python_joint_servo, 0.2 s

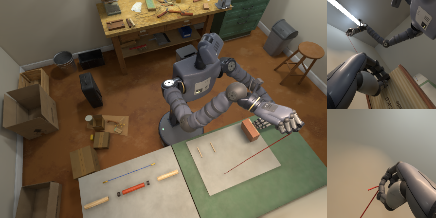R joints 109 12 -31 69 36 -72 20, 647 -93 1617, 78 24 -57, 55 17 82, 0, tips 17 41 107, 19 51 108, 6 45 63, -10 43 56, -22 42 51. L joints 35 44 -32 63 156 -100 -98, 482 241 1032, -11 -92 -38, 14 37 -92, 8, tips 16 -35 123, 21 -59 125, 4 -58 125, -13 -56 121, -28 -55 109. Torso joints 743. Base. Camera 647 -580 2170, -44 23 -87, 47 88 0
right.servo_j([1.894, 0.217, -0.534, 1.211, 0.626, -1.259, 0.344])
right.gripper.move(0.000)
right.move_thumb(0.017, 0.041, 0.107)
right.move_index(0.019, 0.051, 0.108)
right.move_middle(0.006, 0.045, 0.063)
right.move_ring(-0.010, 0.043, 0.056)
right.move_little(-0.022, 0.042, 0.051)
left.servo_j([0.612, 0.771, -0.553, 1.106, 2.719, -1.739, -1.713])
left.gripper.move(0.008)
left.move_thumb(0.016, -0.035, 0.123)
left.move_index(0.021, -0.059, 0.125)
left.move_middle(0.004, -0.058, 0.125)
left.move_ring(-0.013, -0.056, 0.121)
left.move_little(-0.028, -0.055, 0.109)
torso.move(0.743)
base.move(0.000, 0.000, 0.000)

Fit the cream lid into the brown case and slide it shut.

right.servo_j([1.894, 0.216, -0.534, 1.207, 0.625, -1.257, 0.342])
right.move_thumb(0.021, 0.063, 0.091)
right.move_index(0.023, 0.033, 0.093)
right.move_ring(-0.010, 0.044, 0.055)
left.servo_j([0.617, 0.769, -0.558, 1.103, 2.711, -1.736, -1.709])
left.gripper.move(0.000)
left.move_thumb(0.017, -0.062, 0.111)
left.move_index(0.020, -0.041, 0.118)
left.move_middle(0.004, -0.051, 0.122)
left.move_ring(-0.013, -0.052, 0.120)
left.move_little(-0.028, -0.054, 0.109)
